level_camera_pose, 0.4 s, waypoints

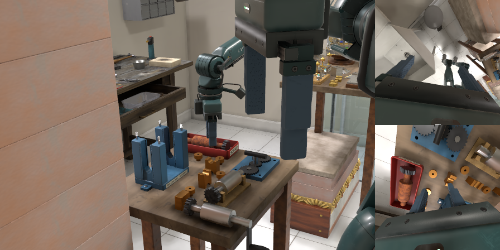R 47 472 1164, -1 100 0, 7 0 -100, 50. L 74 147 399, 0 100 0, -12 0 99, 110. Base. Camera 561, -2 35 94, 100 4 0
R512618541499600500507500400050 L519537350500600500488500599110 B500500500

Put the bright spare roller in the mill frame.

R516619515499600500556501417050
